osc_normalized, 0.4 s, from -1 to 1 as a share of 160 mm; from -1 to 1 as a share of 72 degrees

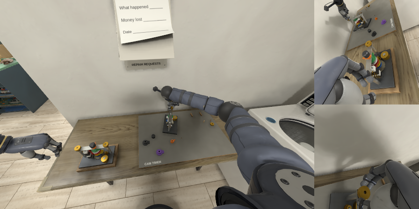R 640 -334 985, 0 1 -100, 52 -86 -1, 21, tips 15 28 124, 24 64 125, 7 65 126, -10 43 56, -22 42 51. L 483 329 1044, 1 -7 -100, -20 98 -7, 18, tips 15 -30 124, 24 -63 126, 6 -63 125, -10 -40 66, -21 -39 60. Base. Camera 130 -30 1509, 71 -27 -65, -35 -94 0

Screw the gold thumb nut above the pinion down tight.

[0.003, 0.003, -0.001, 0.000, 0.005, -0.382, 0.87, 0.000, 0.000, 0.000, 0.000, 0.000, 0.000, 0.000, 0.000, 0.000, 0.000, 0.000, 0.000, 0.000, 0.000, 0.000, 0.000, 0.000, 0.000, 0.000, 0.000, 0.000, 0.62, 0.000, 0.000, 0.000, 0.000, 0.000, 0.000, 0.000, 0.000, 0.000, 0.000, 0.000, 0.000, 0.000, 0.000, 0.000, 0.000, 0.000, 0.000]
